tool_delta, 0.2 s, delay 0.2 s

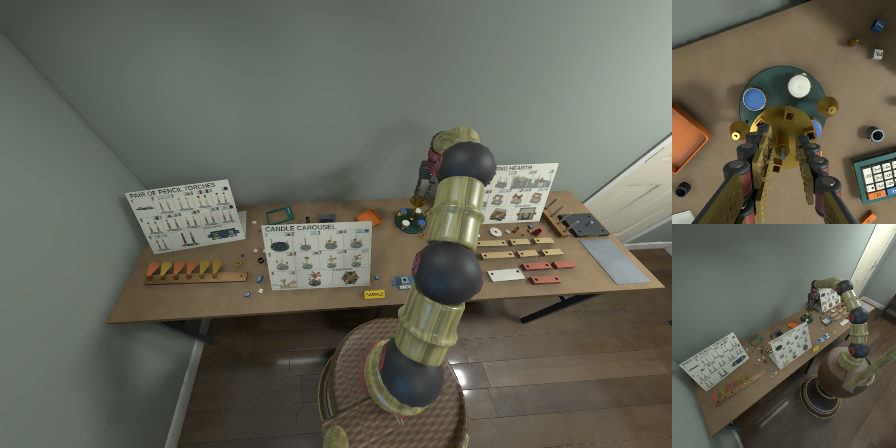R 396 750 741, 0 100 -1, 98 0 -21, 24. Base. Camera 938, 0 79 61, 100 0 0

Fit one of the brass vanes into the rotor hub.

R497489460500500498521 B500500500
